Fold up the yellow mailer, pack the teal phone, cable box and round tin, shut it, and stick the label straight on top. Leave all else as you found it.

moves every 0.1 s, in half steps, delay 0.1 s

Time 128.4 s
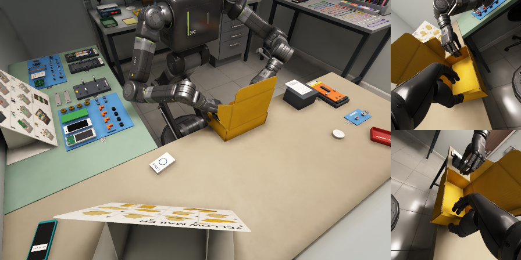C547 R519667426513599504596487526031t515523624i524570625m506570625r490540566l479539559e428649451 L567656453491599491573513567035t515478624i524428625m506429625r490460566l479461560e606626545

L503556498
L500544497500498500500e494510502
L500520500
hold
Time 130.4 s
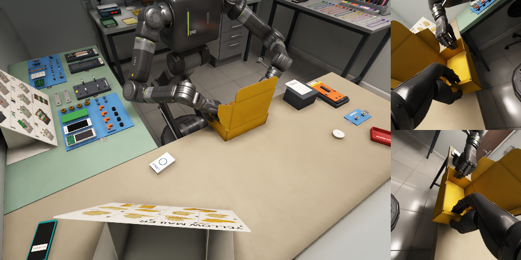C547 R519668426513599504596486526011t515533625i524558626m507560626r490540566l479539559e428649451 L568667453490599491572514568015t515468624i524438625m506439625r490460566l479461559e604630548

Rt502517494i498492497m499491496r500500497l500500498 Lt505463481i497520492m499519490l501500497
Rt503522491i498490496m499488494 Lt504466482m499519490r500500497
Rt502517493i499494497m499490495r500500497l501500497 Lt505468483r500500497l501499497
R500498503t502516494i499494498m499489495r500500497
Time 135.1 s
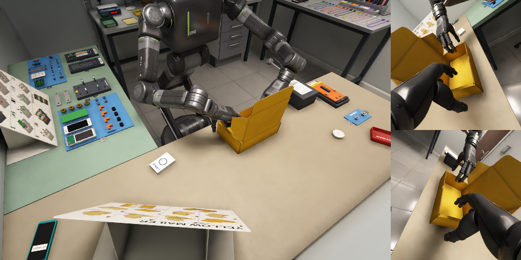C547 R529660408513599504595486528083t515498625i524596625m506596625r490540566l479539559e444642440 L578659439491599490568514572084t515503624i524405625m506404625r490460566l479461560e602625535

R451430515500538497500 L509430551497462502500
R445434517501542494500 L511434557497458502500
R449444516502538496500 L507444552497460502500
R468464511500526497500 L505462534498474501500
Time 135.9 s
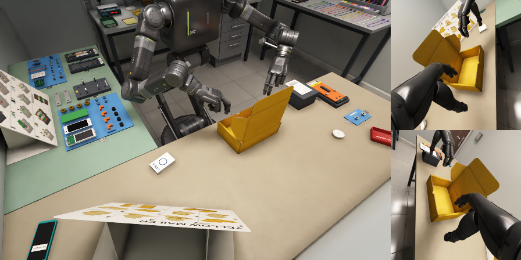C547 R517643411517599499598483494083t515498625i524596625m506596625r490540566l479539559e430642443 L581643451494598484539517591084t515503624i524405625m506404625r490460566l479461560e610621553

R467490500500514500500 L526490508503486500500t500495500i500505500m500505500
R435480497499528498500t501510501i500495501m500495500r500500499l500501499 L553484510506470501500
R404472492498542497500t500501500i500498500m500498500r500500501l500500501e424500535 L576480515506456501500i500505500m500505500e514476522
R386470488497550500500t500506500i500497500m500496500r499500500l501500500e417500546 L588480514508448501500t500496500i500504500m500505500e514474519
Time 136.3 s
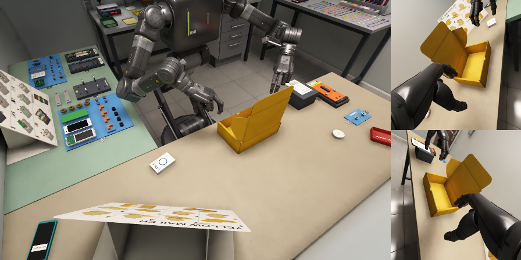C547 R508641411517598496597482481076t515502625i524593626m506593625r490540565l479539559e424642445 L588641452495599486525515596075t515498625i524409625m506408625r490460566l479461560e611619554

R378468487497554500500t500517499i499491500m500490499r500500498l500500498e419498551 L597486509508444501500t500499500i500501500m500501500
R379468486497554500500t500501500i499500500m500499500r500500499l501500500e431498555 L599494498508446501500t501489500i500505500m500505499r500500499l500500499
R378472482497556500500t500494499i500502499m500504500r500500501l500500501e444504555 L605512483508448501500t500499500i500501500m500501500r500500501l501500500
R379476476499558498500i501505499e460508553 L607528469509448498500t500494500i500504500m500504500r500501500
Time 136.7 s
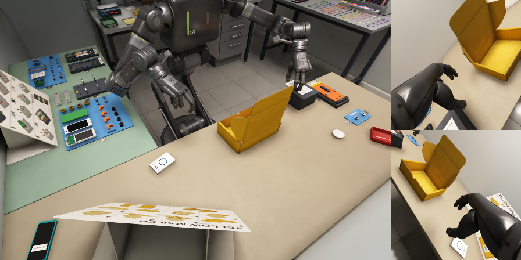C547 R482634408515598487582480446065t515509625i523590626m506588625r490540565l479539559e407642456 L609639453498600491486509599064t515492625i524413625m506413625r490460565l479461559e613615557

R381482472499558498500e473510548 L604542459509452498500t500503500i500499500m500499501r500500501l500500501
R384482470498558501500t500498500i500501500e482508539 L598548451507456500500m500499500
R386486466498558501500 L599554448506460501500
R390490460497556500500 L597554449506460498500
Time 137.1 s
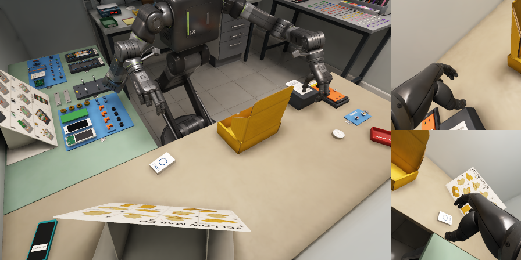C547 R457630402510597480552478418077t515501624i524593625m506593625r490540566l479539560e401644467 L631648444499600497453503588066t515493625i524413625m506413625r490460566l479461560e611615546

R391494459497556500500 L582546456506466498500
R390496458499558498500 L563536465504472499500
R389496456499558498500 L537520479502484499500
R392496456497558500500
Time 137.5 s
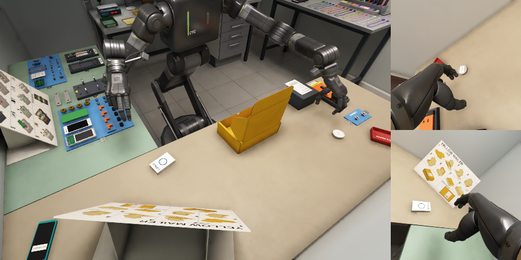C547 R434629393502597476515476404077t515501624i524593625m506593625r490540566l479539560e399645471 L647657436499600501434499575067t515494625i524413625m506412625r490460567l478461560e605613529

R393494458497558500500
R393494458497558500500
R405494461498552501500
R426496468500540500500
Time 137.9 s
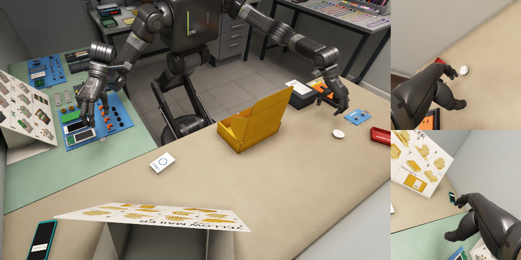C547 R409628383492597475471474408077t515501624i524593625m506593625r490540566l479539560e398643468 L647657435500600500433500575067t515494625i524413625m506412625r490460567l478461560e604613527

R457498483500524500500
hold
hold
hold
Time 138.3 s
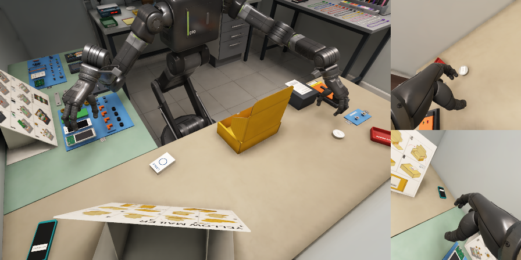C547 R403628380490597476462474411077t515501624i524593625m506593625r490540566l479539560e398642466 L647657435500600500434500575067t515494625i524413625m506412625r490460567l478461560e604613527

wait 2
R501496502
Re494502495 L501496502e505504504
Re493506490 Le510512503
R500496503e494512485 L501496504e511518504
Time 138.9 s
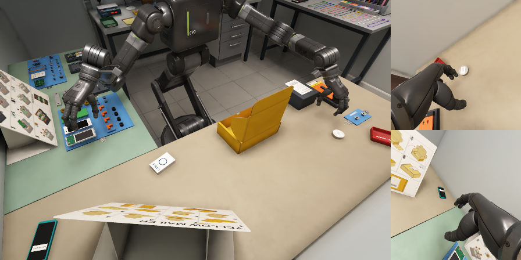C547 R403628380490597476462474411077t515501624i524593625m506593625r490540566l479539560e398642466 L647657435500600500434500575067t515494625i524413625m506412625r490460567l478461560e605613527

Re496514481 Le514522505
Re495516476 Le515526504
Re495518474 Le516528501
Re495518474 Le516528501
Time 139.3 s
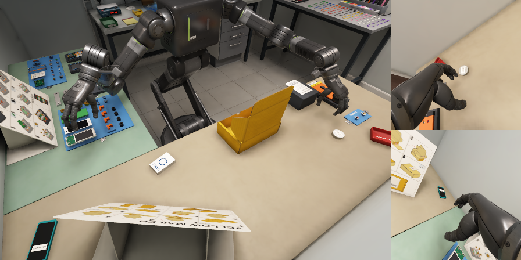C547 R403628380490597476462474411077t515501624i524593625m506593625r490540566l479539560e397645462 L647657435500600500434500575067t515494625i524413625m506412625r490460567l478461560e607618528

R502496503e495516476 L501498502e514528499
Re494514479 Le513524498
Re497512482 L501500502e512520499
R500498503 Le507514500
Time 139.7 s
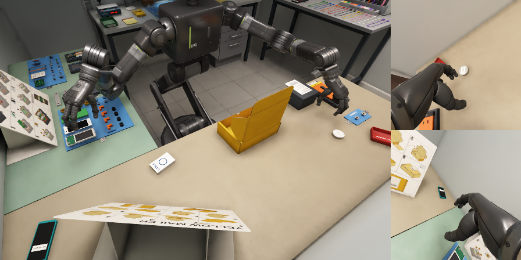C547 R403628380490597476462474411077t515501624i524593625m506593625r490540566l479539560e396649456 L647657435500600500434500575067t515494625i524413625m506412625r490460567l478461560e611625528

R500498503 L500500503
hold
L500498503
hold
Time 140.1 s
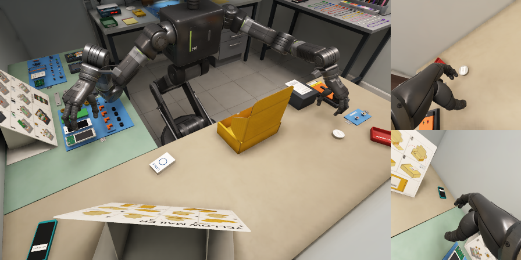C547 R403628380490597476462474411077t515501624i524593625m506593625r490540566l479539560e396649455 L647657435500600500434500575067t515494625i524413625m506412625r490460567l478461560e611625528

hold
B501499500
B507495503
B519487508
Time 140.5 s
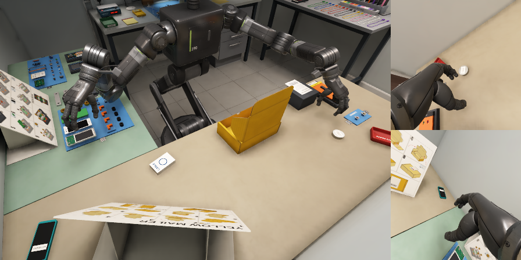C547 R404627380490597476462474411077t515501624i524593625m506593625r490540566l479539560e396650454 L647657435500600500433500575067t515494625i524413625m506412625r490460567l478461560e611625527

B532479514
B542472518
B546469520
B545470519
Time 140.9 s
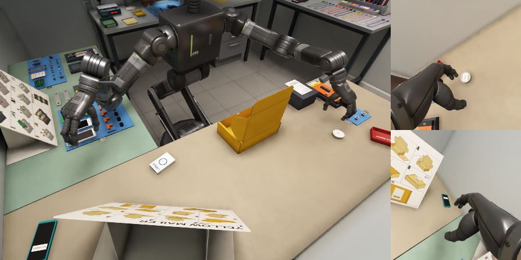C547 R413628355491597476467474409077t515501624i524593625m506593625r490540566l479539560e401649430 L653658422500600501430499571067t515494625i524413625m506412625r490460567l478461560e613625513

B540474517
B529481513
B514490507
hold
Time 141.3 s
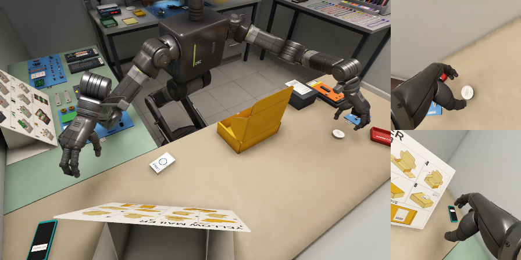C547 R421629336492597476470475408077t515501624i524593625m506593625r490540566l479539560e406650413 L659658413500600501427499568067t515494625i524413625m506412625r490460567l478461560e615625504

hold
hold
hold
hold
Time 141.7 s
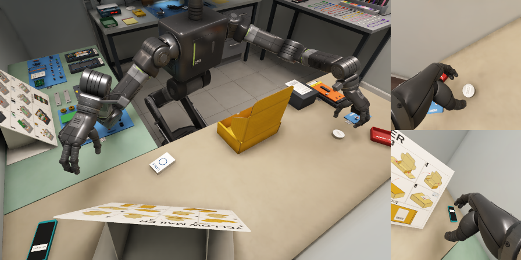C547 R420627339492597475470474408077t515501624i524593625m506593625r490540566l479539560e406650412 L658657415500600500427500568067t515494625i524413625m506412625r490460567l478461560e615625504

hold
hold
hold
L502520503
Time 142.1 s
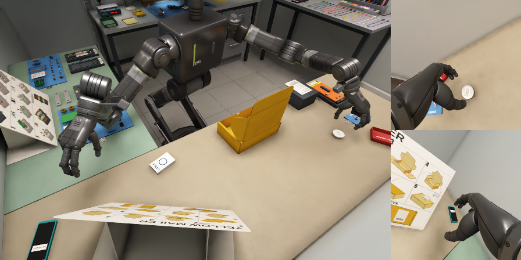C547 R421628337492597476470474408077t515501624i524593625m506593625r490540566l479539560e406650412 L659658414500600500427500568067t515494625i524413625m506412625r490460567l478461560e614625503

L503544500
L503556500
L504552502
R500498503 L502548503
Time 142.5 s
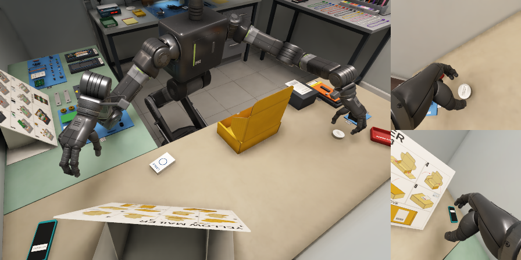C547 R421628338492597476470474408077t515501624i524593625m506593625r490540566l479539560e406650412 L659666414500600500427500568067t515494625i524413625m506412625r490460567l478461560e613629503

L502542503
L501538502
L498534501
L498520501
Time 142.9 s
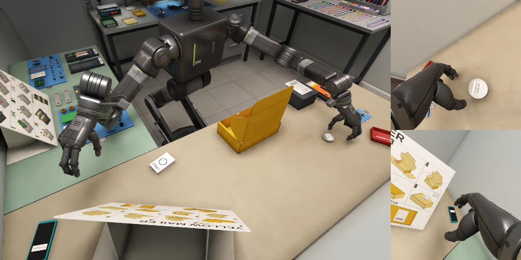C547 R421628338492597476470474408077t515501624i524593625m506593625r490540566l479539560e406650412 L659676414500600500427500568067t515494625i524413625m506412625r490460567l478461560e612633503

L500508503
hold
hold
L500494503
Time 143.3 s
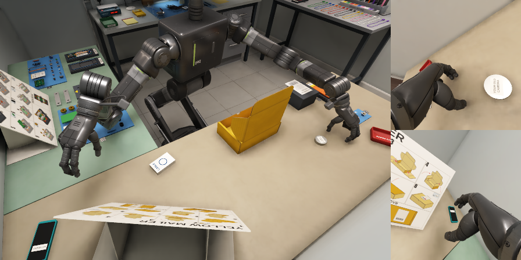C547 R421628338492597476470474408077t515501624i524593625m506593625r490540566l479539560e406650412 L659678414500600500427500568067t515494625i524413625m506412625r490460567l478461560e611634503

L500474503
L497452500
L478450494
L452464486
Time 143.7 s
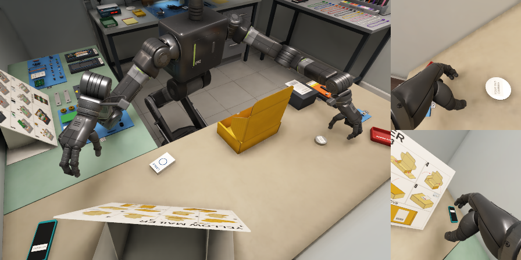C547 R421628338492597476470474408077t515501624i524593625m506593625r490540566l479539560e406650412 L659672413500600500427500568067t515494625i524413625m506412625r490460567l478461560e612632503

L441482482
L444500482e497506500
L462518489
L483532498
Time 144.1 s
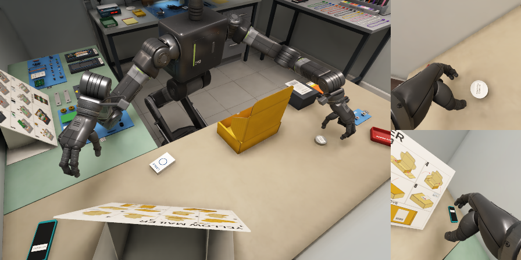C547 R421628338492597476470474408077t515501624i524593625m506593625r490540566l479539560e406650412 L647669410500600500427500569067t515494625i524413625m506412625r490460567l478461560e612633503

L496540501498502501500
L500538503
L501522502
hold
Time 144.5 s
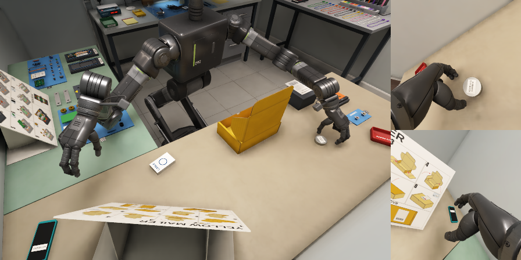C547 R421628338492597476470474408077t515501624i524593625m506593625r490540566l479539560e406650412 L646677409500600500428500569067t515494625i524413625m506412625r490460567l478461560e611636503

hold
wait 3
L501498504
hold
hold
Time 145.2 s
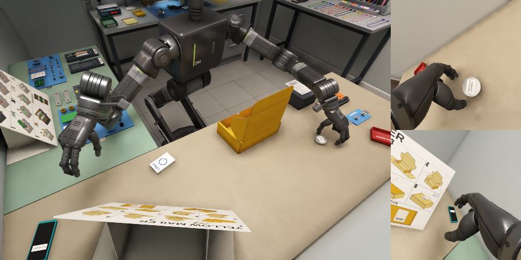C547 R421628338492597476470474408077t515501624i524593625m506593625r490540566l479539560e406650412 L646678409500600500428500569067t515494625i524413625m506412625r490460567l478461560e611636503

hold
L501470502
L496444501
L470446490
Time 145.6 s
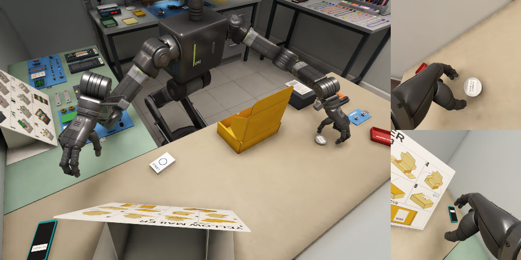C547 R421628338492597476470474408077t515501624i524593625m506593625r490540566l479539560e406650412 L646672409500600500428500569067t515494625i524413625m506412625r490460567l478461560e611634503

L447472483
L451504482
L473528491
L490542497
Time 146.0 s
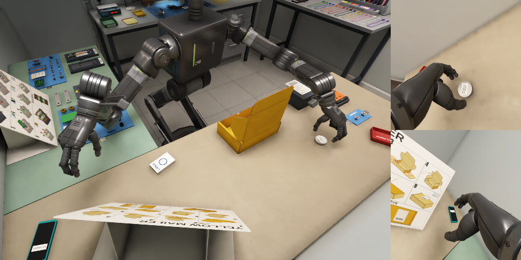C547 R420628338492597476470474408077t515501624i524593625m506593625r490540566l479539560e406650412 L638671406500600500428500569067t515494625i524413625m506412625r490460567l478461560e610635501

L498542501
L501528504
hold
hold
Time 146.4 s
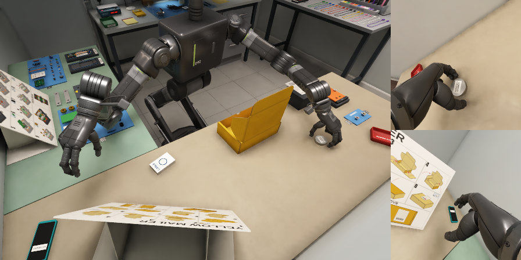C547 R421628338492597476470474408077t515501624i524593625m506593625r490540566l479539560e406650412 L637678406500600500428500569067t515494625i524413625m506412625r490460567l478461560e609638501

R482506486502514496500 L491498502t500498500i500502500m500503500
R461518469504530492500 L484498499t500496500i500505500m500505500
R443526455504542489500 Lm500505500
R436530448504548489500 Lt500496500i500505500m500505500
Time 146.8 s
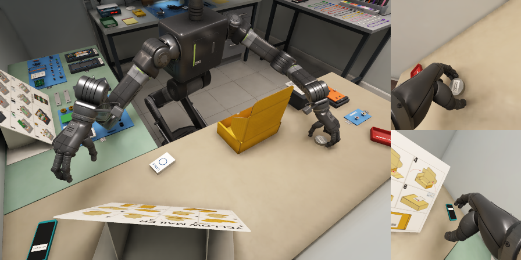C547 R415631333492597479457478413077t515501624i524593625m506593625r490540566l479539560e406649411 L635678406500600500428500569061t515492625i524416625m506416625r490460567l478461560e608639501

R432530446504552489500 Lt500496500i500505500m500505500
R432530446504552489500 Li500505500m500505500
R432530446504552489500e501460469 Lt500496500i500505500m500505500
R431532445506552488500e503452465 Lt500496500i500505500m500505500
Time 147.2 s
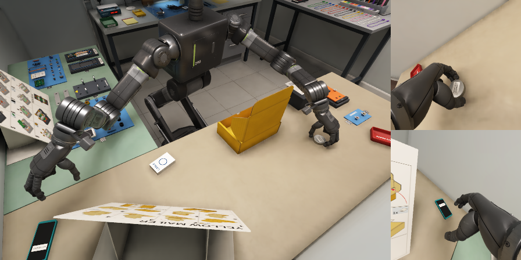C547 R401638322494599485426486434077t515501624i524593625m506593625r490540566l479539560e407644406 L635678405500600500428500569051t515488625i524422625m506422625r490460567l478461560e608639501

R433530445503552488500e510446460 Lt500496500i500505500m500505500
R435530447503552488500 Lt500501500i500505500m501500500
R443530458503542490500 Li500505500m500499500
R455530467502534493500 Lt500497500i500501500m500502500
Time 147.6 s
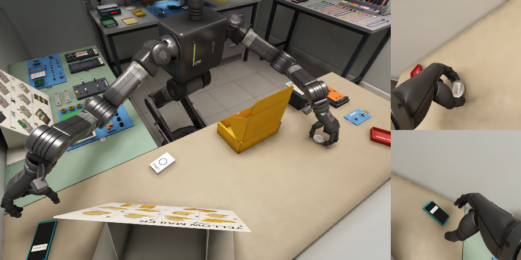C547 R387646310499600491406496465077t515501624i524593625m506593625r490540566l479539560e409633397 L635678405500600500428500569046t515487625i524427626m506424626r490460567l478461560e608639501

R461530472501528494500e526456465 Lt500490499i500502499m500505499r500500498l500500499
R470538480500522497500e524470475 L500498503t501485498i499504499m500507498r500500497l501500497
R484552492499512498500 Lt501485498i499506499r500500497
R497546500 Lt501485498i499507499m500508498r500500497l501499497
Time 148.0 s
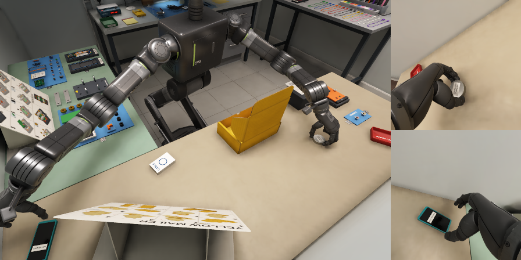C547 R380654305501600492402500482077t515501624i524593625m506593625r490540566l479539560e414624391 L635678405500600500428500569043t516485625i524428625m506425625r490460564l479461558e608639501

R500522503 Lr500500497l501499497
Lr500500497
R502496503500500500500 Lr500500497l500500498
hold
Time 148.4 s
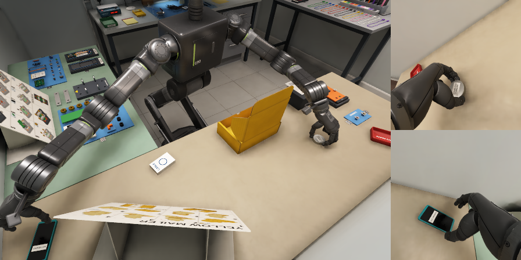C547 R380659305501600492401500483077t515501624i524593625m506593625r490540566l479539560e415626391 L635678405500600500428500569043t516485625i524428625m506426625r490460560l479460554e608639501

Lr500499497l500500498
hold
hold
Lr499499498l500499499
R501494504
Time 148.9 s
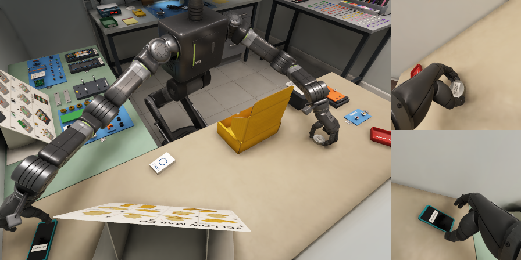C547 R380659305501600492401500483077t515501624i524593625m506593625r490540566l479539560e415626391 L635678405500600500428500569043t516485625i524428625m506426625r491459558l479460553e608639501

hold
Lr500499499l500499499
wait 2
R498518501 L500492503
R498538497 L500484503
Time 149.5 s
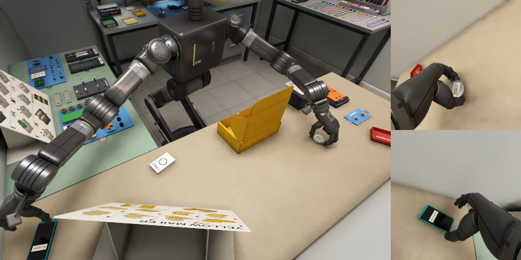C547 R380659305501600492401500483077t515501624i524593625m506593625r490540566l479539560e415626391 L635678405500600500428500569043t516485625i524428625m506426625r490458556l478458551e608639501

R499550496500498500500 L500470503
R500546497 L502456506
R500544500 L510438523e520472513
R500538503 L515426539e526466528
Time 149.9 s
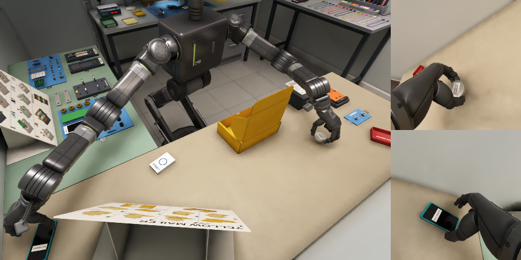C547 R380668304501600492402500482077t515501624i524593625m506593625r490540566l479539560e417629390 L635672406500600500428500569043t516485625i524428625m506426625r490458556l478458551e609637501

R501534504 L514418555499502498500
R501532504 L510412563498506497500
R500520503 L497416572494514495500
L480422580490522493500
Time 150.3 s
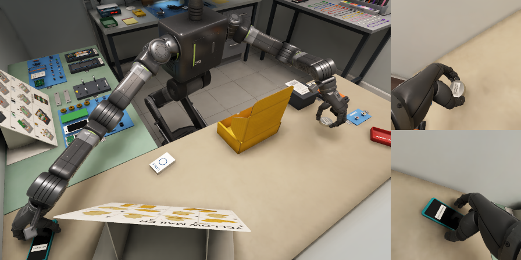C547 R380677303501600492402500482077t515501624i524593625m506593625r490540566l479539560e418632391 L638656416501600499429502570043t516485625i524428625m506426625r490458556l478458551e615631510

L462438586486530491500
L452446586483536488500
L455458574484534489500
L463468558488526491500
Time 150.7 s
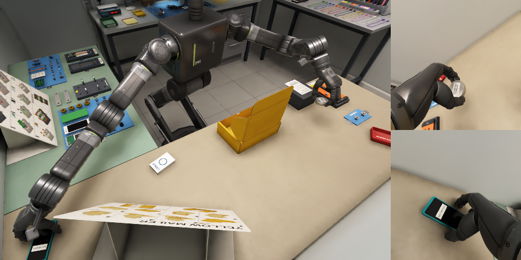C547 R379678304501600492402500482077t515501624i524593625m506593625r490540566l479539560e418632390 L631642432508599488445514582043t516485625i524428625m507426625r490458556l478458551e619629531

L480484533495514496500
L494494512497506500500
hold
hold
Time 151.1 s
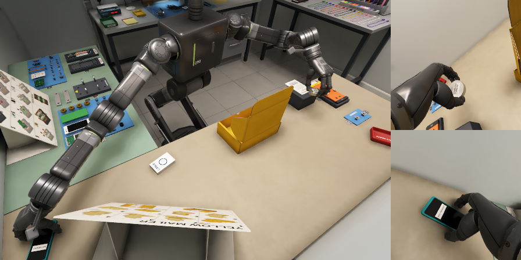C547 R379678304501600492402500482077t515501624i524593625m506593625r490540566l479539560e419632390 L627638440510598481456522587043t516485625i524428625m507426625r490458556l478458551e618628542

L501500502501500502500
hold
R500498503t500505500i500494500m500495500
R500500503
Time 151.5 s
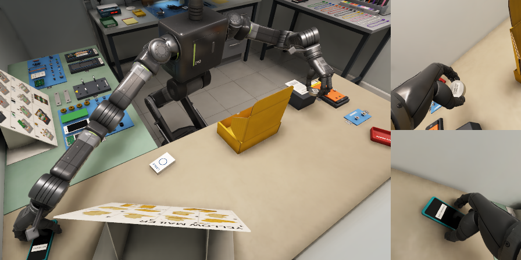C547 R379678304501600492402500482077t515501624i524593625m506593625r490540566l479539560e419632390 L627638440509598482456521587043t516485625i524428625m507426625r490458556l478458551e618628542

R501502502t500505500i500494500m500495500
Rt500505500i500494500m500495500
Rt500505500i500494500
Rt500504500i500494500m500495501
